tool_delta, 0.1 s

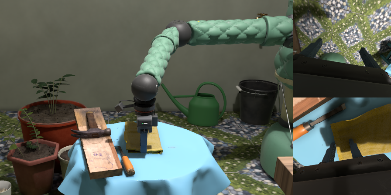R 7 575 1162, 1 100 -1, -5 1 100, 40. L 966 366 1039, 0 100 0, -100 0 -8, 110. Camera 1016, 1 33 95, 100 -3 0

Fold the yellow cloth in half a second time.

R500500505500500500497 L500500500500500500500
